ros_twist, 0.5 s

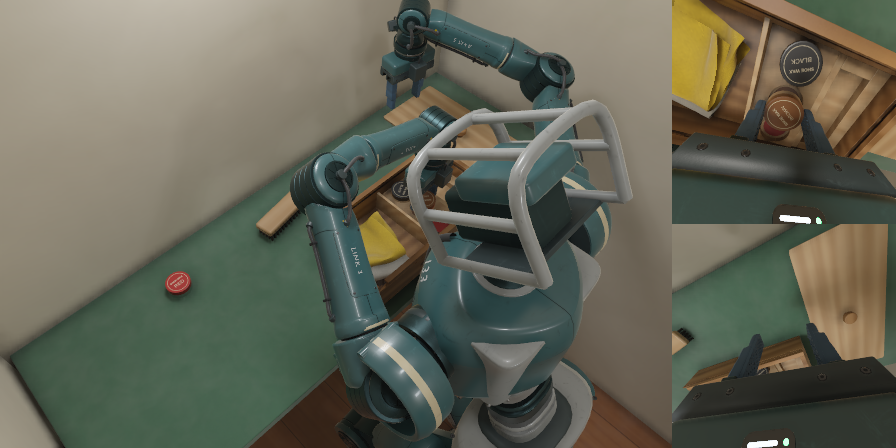R 499 -316 163, 2 1 -100, -18 -98 -1, 61. L 310 -181 78, 1 1 -100, 9 -100 0, 50. Base. Camera -132 481 1013, 45 -41 -80, -69 -72 -2

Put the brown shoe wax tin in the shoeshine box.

right_twist: {linear: {x: 0.000, y: 0.000, z: 0.000}, angular: {x: 0.00, y: 0.00, z: 0.00}}
right_gripper: {position: 0.061}
left_twist: {linear: {x: 0.005, y: -0.004, z: -0.024}, angular: {x: 0.00, y: 0.00, z: 0.00}}
left_gripper: {position: 0.040}
cmd_vel: {linear: {x: 0.000, y: 0.000}, angular: {z: 0.000}}
